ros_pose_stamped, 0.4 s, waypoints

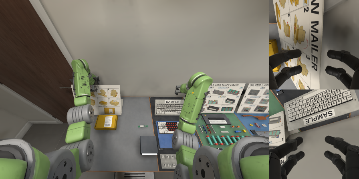R 540 -365 289, 44 -16 -88, 34 94 0, 46, tips 18 -31 147, 18 31 147, -18 31 146, -18 -30 147. L 644 329 249, 20 -1 -98, 98 -4 21, 47, tips 18 32 131, 18 -32 131, -18 -32 130, -18 32 131. Base. Camera 112 -1 816, 66 -1 -75, -1 -100 0
right_pose: {position: {x: 0.5397, y: -0.3652, z: 0.2890}, orientation: {x: 0.168, y: 0.956, z: -0.042, w: 0.238}}
right_gripper: {position: 0.0457}
right_thumb: {thumb_x: 0.0181, thumb_y: -0.0307, thumb_z: 0.1465}
right_index: {index_x: 0.0184, index_y: 0.0310, index_z: 0.1468}
right_middle: {middle_x: -0.0184, middle_y: 0.0307, middle_z: 0.1465}
right_ring: {ring_x: -0.0184, ring_y: -0.0302, ring_z: 0.1465}
left_pose: {position: {x: 0.6440, y: 0.3292, z: 0.2490}, orientation: {x: 0.718, y: 0.689, z: 0.071, w: 0.075}}
left_gripper: {position: 0.0474}
left_thumb: {thumb_x: 0.0183, thumb_y: 0.0317, thumb_z: 0.1310}
left_index: {index_x: 0.0184, index_y: -0.0317, index_z: 0.1307}
left_middle: {middle_x: -0.0184, middle_y: -0.0319, middle_z: 0.1303}
left_ring: {ring_x: -0.0184, ring_y: 0.0316, ring_z: 0.1309}
base: {forward: 0.0000, left: 0.0000, turn_left: 0.000}

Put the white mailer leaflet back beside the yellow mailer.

right_pose: {position: {x: 0.5409, y: -0.3652, z: 0.2886}, orientation: {x: 0.167, y: 0.956, z: -0.042, w: 0.238}}
right_index: {index_x: 0.0184, index_y: 0.0307, index_z: 0.1467}
right_ring: {ring_x: -0.0184, ring_y: -0.0309, ring_z: 0.1464}
left_pose: {position: {x: 0.6437, y: 0.3294, z: 0.2350}, orientation: {x: 0.717, y: 0.689, z: 0.074, w: 0.076}}
left_gripper: {position: 0.0476}
left_index: {index_x: 0.0184, index_y: -0.0319, index_z: 0.1302}
left_middle: {middle_x: -0.0184, middle_y: -0.0320, middle_z: 0.1302}
left_ring: {ring_x: -0.0184, ring_y: 0.0319, ring_z: 0.1302}
base: {forward: 0.0001, left: 0.0000, turn_left: 0.000}
